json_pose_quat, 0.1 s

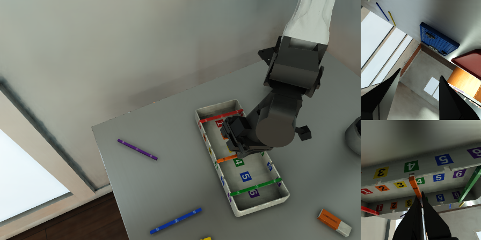R 327 -50 40, 50 -1 -87, 2 100 0, 5. L 271 333 139, 89 -19 -40, 2 92 -40, 75. Camera 528 177 584, -15 -55 -82, -95 31 -4
{"right": {"position": [0.327, -0.050, 0.040], "rotation": [0.257, 0.010, 0.966, -0.002], "gripper": 0.005}, "left": {"position": [0.271, 0.333, 0.139], "rotation": [0.515, -0.101, 0.832, -0.179], "gripper": 0.075}}

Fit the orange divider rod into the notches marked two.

{"right": {"position": [0.329, -0.061, 0.053], "rotation": [0.258, 0.011, 0.966, -0.001], "gripper": 0.000}}
